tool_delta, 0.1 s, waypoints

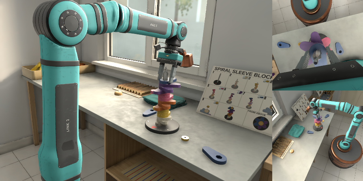R 143 225 969, -17 97 -17, -70 0 71, 55. Base. Camera 467, 1 28 96, 100 -3 0

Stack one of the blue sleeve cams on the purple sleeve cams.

R499500502500501500520 B501500500
